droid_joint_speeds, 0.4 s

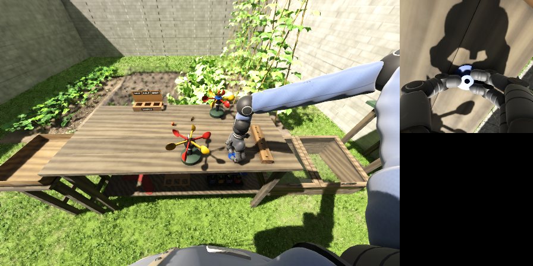R joints 103 43 -123 121 -64 -4 -37, 625 -236 827, 1 0 -100, -93 -36 -1, 15, tips 0 -21 158, 15 17 159, -15 17 159. Torso joints 688. Base. Camera 138 -10 1508, 72 -3 -70, -5 -100 0

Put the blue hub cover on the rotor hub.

[0.02, 0.00, 0.01, 0.02, -0.02, 0.02, 0.02, 1.00, 0.000, 0.004, -0.001, 0.000, -0.005, -0.002, 0.000, -0.005, -0.001, 0.000, 0.000, 0.000, 0.000]
